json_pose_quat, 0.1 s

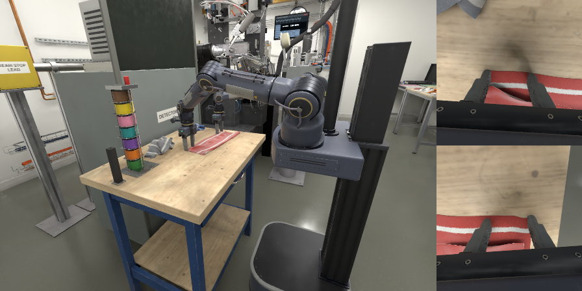R 598 -262 834, 0 0 -100, 0 -100 0, 55. L 629 56 834, 0 0 -100, 0 -100 0, 55. Base. Camera 20 907 1247, 42 -83 -37, -90 -44 -3
{"right": {"position": [0.598, -0.262, 0.834], "rotation": [0.000, -1.000, 0.002, -0.002], "gripper": 0.055}, "left": {"position": [0.629, 0.056, 0.834], "rotation": [0.000, -1.000, 0.001, -0.001], "gripper": 0.055}, "base": [0.000, 0.000, 0.000]}

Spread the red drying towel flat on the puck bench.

{"right": {"position": [0.598, -0.260, 0.831], "rotation": [0.002, -1.000, 0.002, 0.002], "gripper": 0.048}, "left": {"position": [0.628, 0.054, 0.832], "rotation": [-0.001, -1.000, 0.001, -0.004], "gripper": 0.048}}
